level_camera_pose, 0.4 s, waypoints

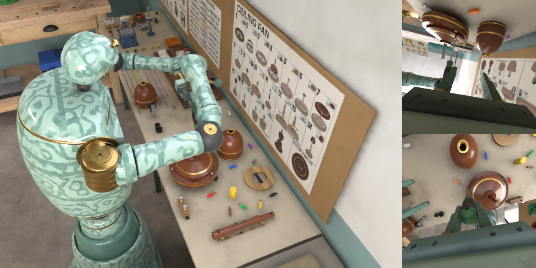R -24 865 1009, 2 100 -2, 31 -2 -95, 31. L -18 920 1149, 43 30 -85, 89 0 45, 55. Base. Camera 1103, 0 70 72, 100 1 0
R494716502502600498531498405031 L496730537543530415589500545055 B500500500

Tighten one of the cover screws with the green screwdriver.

R494716502502600499593498462021
